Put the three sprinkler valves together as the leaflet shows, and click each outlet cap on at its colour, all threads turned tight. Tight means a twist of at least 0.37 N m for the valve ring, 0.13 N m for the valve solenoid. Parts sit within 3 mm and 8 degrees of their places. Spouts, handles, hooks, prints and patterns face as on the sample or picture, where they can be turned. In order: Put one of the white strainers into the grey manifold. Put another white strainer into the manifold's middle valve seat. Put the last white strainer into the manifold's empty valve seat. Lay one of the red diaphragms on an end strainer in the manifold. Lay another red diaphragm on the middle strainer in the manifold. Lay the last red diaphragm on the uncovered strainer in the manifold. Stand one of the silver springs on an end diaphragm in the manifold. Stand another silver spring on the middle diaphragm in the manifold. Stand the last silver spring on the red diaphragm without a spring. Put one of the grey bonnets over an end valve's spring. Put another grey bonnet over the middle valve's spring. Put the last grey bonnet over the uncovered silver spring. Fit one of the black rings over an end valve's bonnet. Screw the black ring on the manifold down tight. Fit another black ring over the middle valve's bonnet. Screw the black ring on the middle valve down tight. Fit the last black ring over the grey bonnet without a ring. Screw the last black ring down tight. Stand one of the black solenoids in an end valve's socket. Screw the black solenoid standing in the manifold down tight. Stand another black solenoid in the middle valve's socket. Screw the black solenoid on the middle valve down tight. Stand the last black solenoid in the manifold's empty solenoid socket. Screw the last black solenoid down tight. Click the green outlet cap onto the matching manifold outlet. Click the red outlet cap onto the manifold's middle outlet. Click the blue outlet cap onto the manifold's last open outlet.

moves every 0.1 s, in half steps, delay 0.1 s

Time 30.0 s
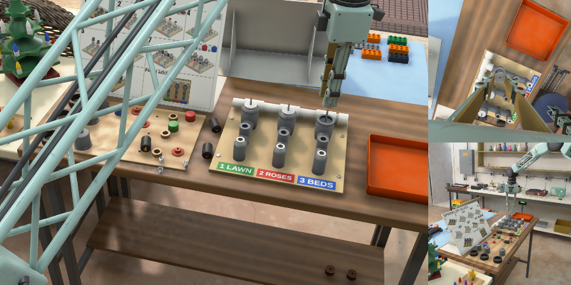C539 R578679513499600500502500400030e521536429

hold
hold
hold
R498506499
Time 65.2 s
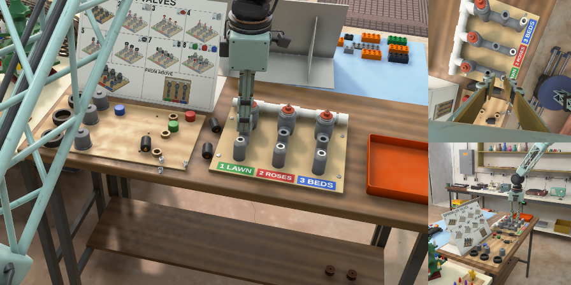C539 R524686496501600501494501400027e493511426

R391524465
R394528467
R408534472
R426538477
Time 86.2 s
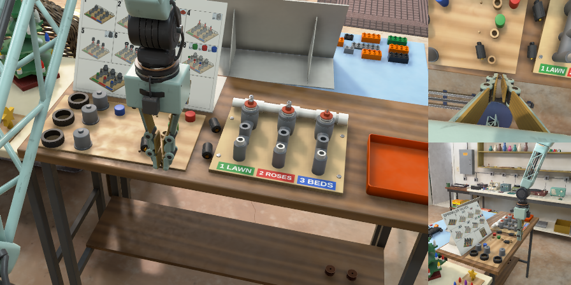C539 R481703481500600500597500477010e469511434

R591450530
R600458534
R603460533
R604464532
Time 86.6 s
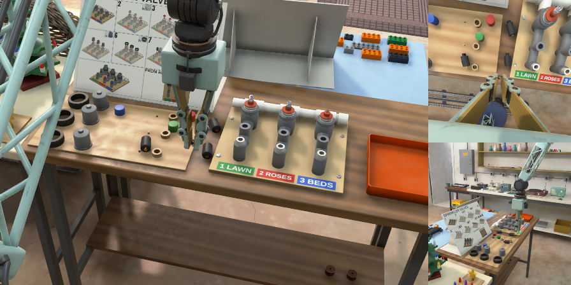C539 R500692487499600500597501477010e479508428

R606470533
R606474533
R605478534
R607482534
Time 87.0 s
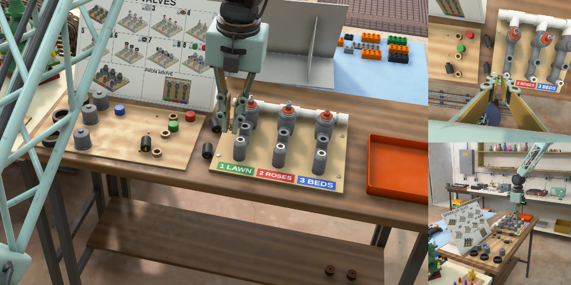C539 R522686494499600500597501477010e490510425

R607486534
R607486534
R606486533
R607484534
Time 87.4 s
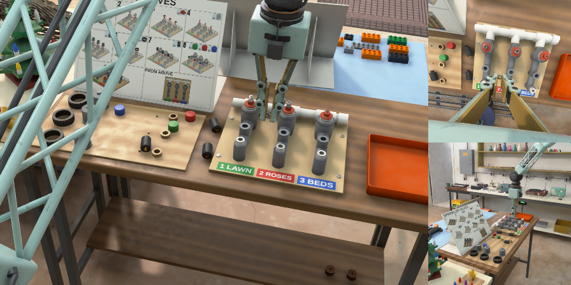C539 R544682501498600499597501477010e502516426

R607486534
R605488534
R600492534
R586500529
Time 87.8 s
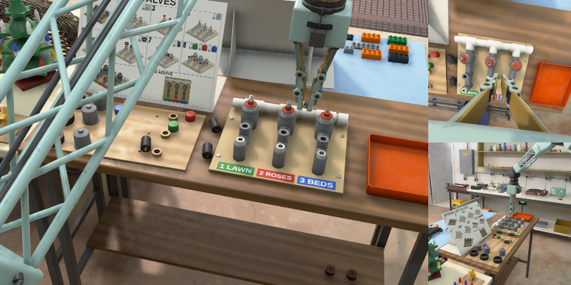C539 R566679508498600499597501477010e514526427

R569512523
R542518514
R520518509
R505512503
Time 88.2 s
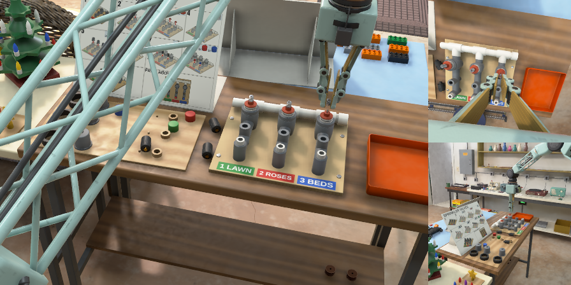C539 R579681512499600499597501477010e522536429

hold
hold
hold
R500506500
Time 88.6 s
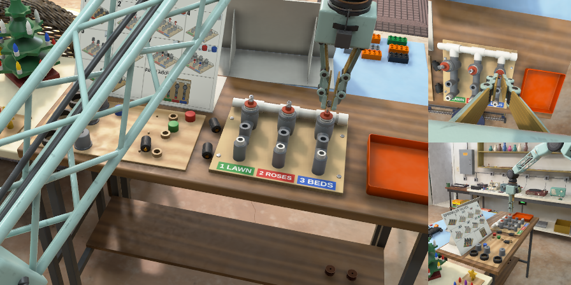C539 R579682512500600500597500477010e522536429

R501512498
R501516498
R500516500
R499516502
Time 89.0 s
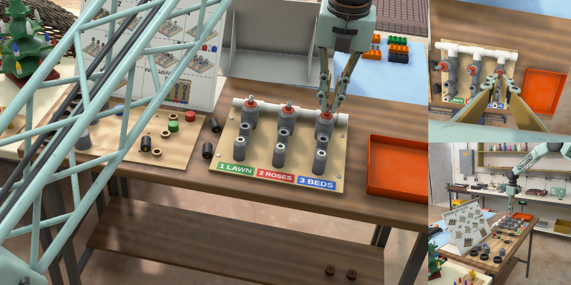C539 R579684512500600500597500477010e522537429

R500514500
hold
hold
hold
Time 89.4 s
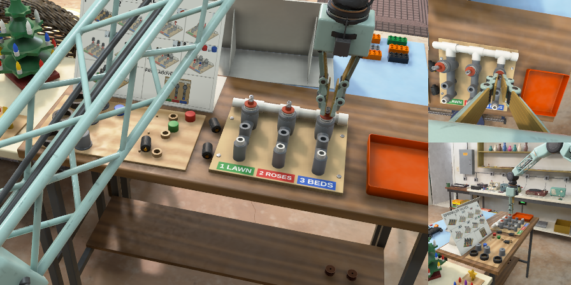C539 R579686512500600500597500477010e522538430

hold
R498500499500500500540
R500500500500500500540
R499500502500500500540
R500502500500500500540
hold
